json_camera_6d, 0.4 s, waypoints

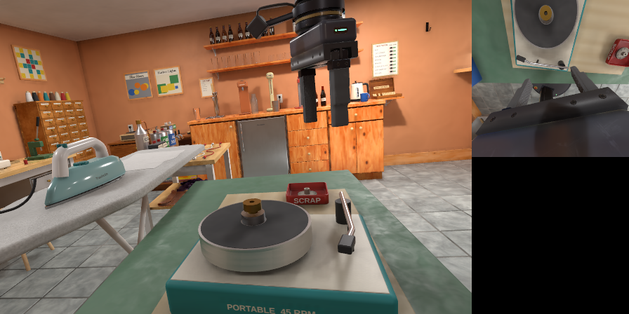R 130 -61 413, 12 97 20, -17 -18 97, 80. Base. Camera 303, -12 -97 -20
{"arm": {"position": [0.130, -0.061, 0.413], "rotation": [-0.978, 0.149, -0.147, -0.173, -0.180, 0.968], "gripper": 0.080}, "base": [0.000, 0.000, 0.000]}

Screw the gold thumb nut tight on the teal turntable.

{"done": true}
